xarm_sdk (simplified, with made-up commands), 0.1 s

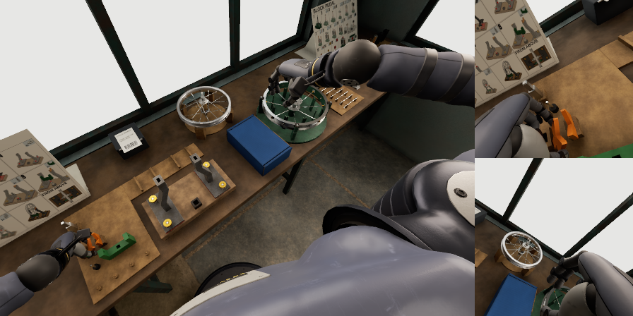R 461 -340 388, 21 2 -98, 97 8 21, 33, tips 14 23 124, 24 71 125, 6 71 125, -10 40 66, -22 39 59. L 443 334 51, -4 -14 -99, -94 -34 8, 22, tips 15 -22 124, 15 -73 125, 6 -45 64, -10 -42 57, -21 -41 52. Base. Head -27 57. Camera 113 -32 773, 49 -25 -84, -45 -89 0
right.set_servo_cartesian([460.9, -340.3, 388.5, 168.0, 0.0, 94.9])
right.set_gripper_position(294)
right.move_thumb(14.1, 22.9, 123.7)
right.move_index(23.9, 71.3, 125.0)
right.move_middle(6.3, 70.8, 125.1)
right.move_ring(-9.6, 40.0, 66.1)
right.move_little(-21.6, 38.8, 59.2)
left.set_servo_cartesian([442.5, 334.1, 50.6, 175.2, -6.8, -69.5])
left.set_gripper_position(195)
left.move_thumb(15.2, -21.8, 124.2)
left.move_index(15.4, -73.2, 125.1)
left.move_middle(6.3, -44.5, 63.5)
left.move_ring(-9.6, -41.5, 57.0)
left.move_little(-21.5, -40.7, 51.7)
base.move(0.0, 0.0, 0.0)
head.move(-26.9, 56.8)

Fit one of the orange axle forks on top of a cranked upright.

right.set_servo_cartesian([461.0, -340.1, 388.6, 168.0, 0.0, 94.9])
right.set_gripper_position(292)
right.move_thumb(14.3, 22.9, 123.8)
right.move_index(23.8, 71.1, 125.0)
right.move_middle(6.1, 71.4, 125.1)
right.move_ring(-9.7, 40.0, 66.2)
right.move_little(-21.3, 38.7, 58.3)
left.set_servo_cartesian([442.2, 339.9, 63.5, 175.1, -6.8, -69.5])
left.set_gripper_position(63)
left.move_thumb(16.2, -38.4, 120.3)
left.move_index(17.3, -56.3, 121.1)
left.move_middle(6.3, -45.5, 62.5)
left.move_ring(-10.6, -42.5, 56.0)
left.move_little(-21.5, -41.7, 50.7)
head.move(-26.8, 56.8)
